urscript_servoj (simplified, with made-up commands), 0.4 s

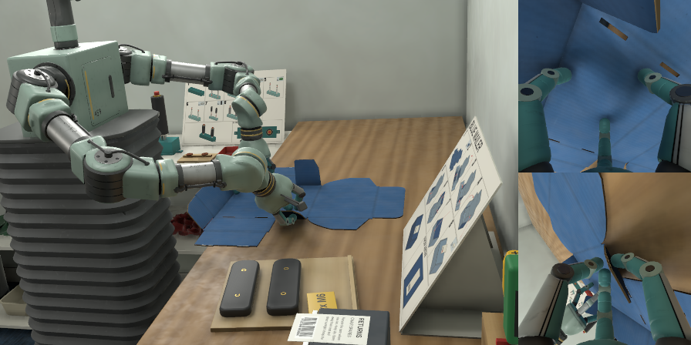R joints 63 38 -72 74 -88 58 -22, 618 -118 44, 23 72 -66, -84 -20 -51, 11, tips 0 -11 146, 16 9 147, -10 6 147. L joints 76 27 -92 100 -135 102 103, 473 93 17, -1 0 -100, 49 87 -1, 98, tips 0 57 147, 50 -28 147, -50 -29 146. Torso joints 344. Base. Camera 920 -1463 583, -26 92 -30, 97 24 -9
right: servoj([1.0989, 0.6565, -1.2579, 1.2939, -1.5412, 1.0123, -0.3894])
right: rq_move(235)
right: set_thumb([0.000, -0.011, 0.146])
right: set_index([0.016, 0.009, 0.147])
right: set_middle([-0.010, 0.006, 0.147])
left: servoj([1.3320, 0.4660, -1.5973, 1.7515, -2.3517, 1.7777, 1.8029])
left: rq_move(78)
left: set_thumb([0.000, 0.057, 0.147])
left: set_index([0.050, -0.028, 0.147])
left: set_middle([-0.050, -0.029, 0.146])
set_torso([0.344])
set_base([0.000, 0.000, 0.0000])

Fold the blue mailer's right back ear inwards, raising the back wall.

right: servoj([1.3300, 0.5727, -1.4937, 1.3731, -1.8450, 1.1557, -0.0997])
right: rq_move(255)
right: set_thumb([0.000, -0.005, 0.146])
right: set_index([0.012, 0.007, 0.146])
right: set_middle([-0.003, 0.001, 0.145])
left: servoj([1.3125, 0.4668, -1.6045, 1.7504, -2.3732, 1.7603, 1.8195])
left: rq_move(71)
left: set_thumb([0.000, 0.058, 0.147])
left: set_index([0.049, -0.031, 0.148])
left: set_middle([-0.053, -0.028, 0.147])
